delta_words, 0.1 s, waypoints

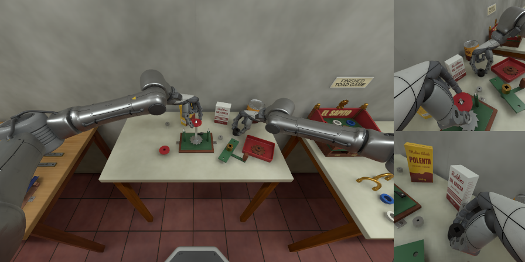R 203 550 536, -36 93 -12, -32 0 95, 25, tips 15 29 134, 26 70 136, 7 70 135, -12 46 60. L -2 433 476, 30 93 -22, -57 0 -82, 26, tips 14 -20 134, 16 -76 135, 7 -49 68, -11 -47 60. Base. Head 0 46. Camera 1341, 0 72 69, 100 0 0

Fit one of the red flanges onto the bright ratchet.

R right 0 close 15t501522493i499487496m499491497r500500500 L down 10 tipaway 0 close 16t500474494i503525492m500501501r500500500 B500500500 E502500
